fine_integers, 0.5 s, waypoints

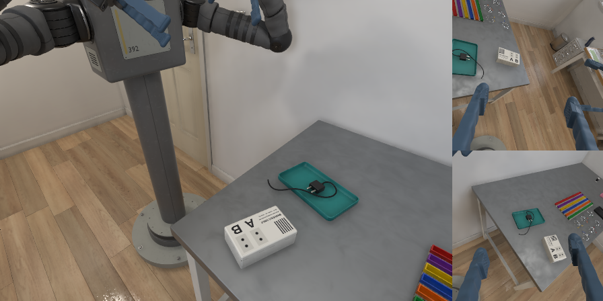R 425 -106 420, 57 51 -64, 82 -44 38, 124. L 414 124 447, 52 -59 -62, -41 -81 43, 119. Camera 934 -385 511, -60 54 -59, 68 74 -2
42481,-10636,41969,-22475,-16122,-12859,12400,41353,12385,44706,23819,-3245,8783,11900

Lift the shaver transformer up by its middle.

49253,-11254,37284,-22677,-16352,-11579,12400,49559,7282,39588,25006,594,7852,10753
